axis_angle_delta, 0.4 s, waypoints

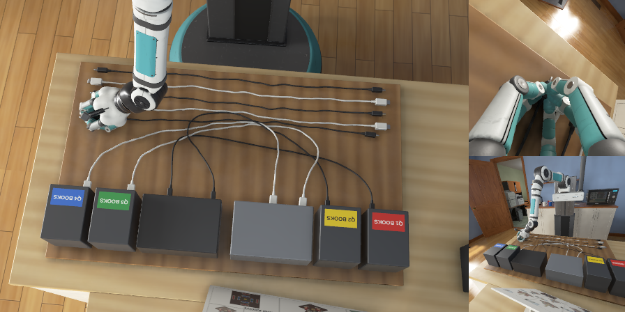R 536 -386 31, 1 -72 -70, -95 20 -22, 6, tips 0 -10 144, 9 -3 143, 5 7 143, -5 14 145, -12 -8 145. Base. Camera 1075 31 1412, -31 -2 -95, -7 100 0

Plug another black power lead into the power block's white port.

position: 0.0 0.0 1.4; gripper: 0.0; thumb: 0.0 0.8 -0.5; index: -1.1 0.4 -0.8; middle: -0.7 -1.0 -0.8; ring: 0.7 -1.7 -1.0; little: 1.5 1.0 -1.0
base: 0.0 0.0 0.0
